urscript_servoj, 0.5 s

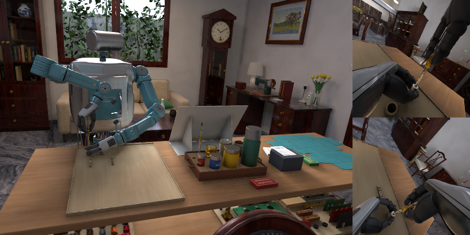R joints 113 20 -113 113 83 -102 159, 439 -151 965, 0 0 -100, 37 -93 0, 8, tips 11 32 124, 24 54 126, 6 55 126. L joints 52 11 -70 72 109 -33 4, 442 -148 865, -52 -74 -42, -82 57 0, 9, tips 15 -35 124, 24 -57 125, 6 -60 125. Torso joints 295. Base. Camera 1660 -302 1391, -85 45 -28, 45 89 6
servoj([1.9795, 0.3483, -1.9801, 1.9777, 1.4542, -1.7877, 2.7707]) # right
rq_move(234) # right
set_thumb([0.011, 0.032, 0.124]) # right
set_index([0.024, 0.054, 0.126]) # right
set_middle([0.006, 0.055, 0.126]) # right
servoj([0.9119, 0.1973, -1.2151, 1.2481, 1.8965, -0.5685, 0.0663]) # left
rq_move(231) # left
set_thumb([0.015, -0.035, 0.124]) # left
set_index([0.024, -0.057, 0.125]) # left
set_middle([0.006, -0.060, 0.125]) # left
set_torso([0.295])
set_base([0.000, 0.000, 0.0000])

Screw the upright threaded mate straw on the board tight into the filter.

servoj([1.9792, 0.3495, -1.9809, 1.9785, 1.4530, -1.7867, 2.7683]) # right
rq_move(203) # right
set_thumb([0.015, 0.030, 0.124]) # right
set_index([0.024, 0.065, 0.125]) # right
set_middle([0.006, 0.064, 0.126]) # right
servoj([0.9114, 0.1961, -1.2129, 1.2445, 1.8987, -0.5696, 0.0645]) # left
rq_move(255) # left
set_thumb([0.017, -0.055, 0.116]) # left
set_index([0.022, -0.049, 0.121]) # left
set_middle([0.006, -0.051, 0.122]) # left
set_base([0.000, 0.000, -0.0001])
